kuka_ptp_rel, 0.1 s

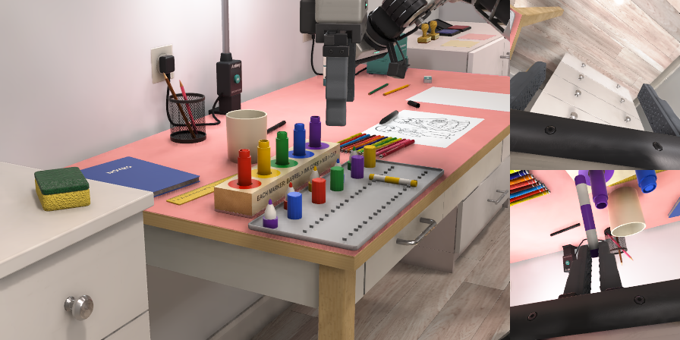R joints 132 58 -117 131 -113 95 -79, 437 -294 934, 59 -42 -69, 55 83 -4, 10. L joints -15 130 34 98 131 -97 28, 376 322 1022, 0 0 -100, 0 100 0, 110. Torso joints 241. Base. Camera 306 1178 1212, 18 -94 -30, -98 -19 -1

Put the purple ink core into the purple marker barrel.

R: PTP_REL {A1 -0.51, A2 -1.64, A3 -0.72, A4 0.14, A5 -3.78, A6 1.37, A7 2.58}
R: GRIP(7.5)
